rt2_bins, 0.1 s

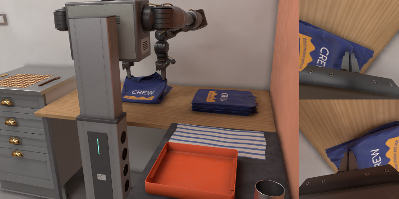R 510 -135 127, 22 2 -98, -96 20 -21, 4. L 508 105 127, 22 -2 -98, 96 20 21, 4. Base. Camera -1283 -642 628, 89 30 -33, 31 -95 -4

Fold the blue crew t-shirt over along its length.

0 134 129 128 131 128 117 255 134 128 128 126 128 137 255 128 128 128
